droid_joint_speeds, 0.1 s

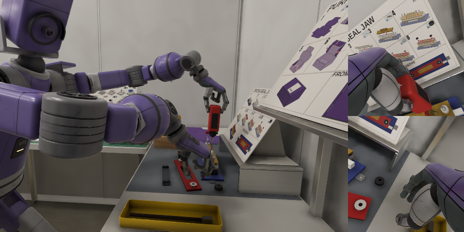R joints 111 20 -91 94 47 -69 84, 585 41 102, 0 16 -99, 100 1 0, 31, tips 14 24 124, 23 69 125, 6 69 125, -10 40 66. L joints 131 45 -88 78 71 -74 42, 665 265 276, 0 0 -100, -99 -14 0, 35, tips 8 -22 124, 25 -71 125, 6 -73 126, -10 -43 56. Torso joints 396. Base. Camera 549 -587 382, -6 99 -16, 100 6 2

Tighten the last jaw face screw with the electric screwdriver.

[0.00, -0.01, 0.00, -0.01, 0.00, 0.00, -0.01, 0.68, 0.000, 0.000, 0.000, 0.000, 0.000, 0.000, 0.000, 0.000, 0.000, 0.000, 0.000, 0.000, -0.05, 0.01, 0.00, 0.01, -0.03, 0.05, 0.01, 0.79, 0.000, 0.000, 0.000, 0.005, -0.010, 0.001, 0.000, 0.000, 0.000, 0.000, 0.000, 0.000, 0.000, 0.000, 0.000, 0.00]
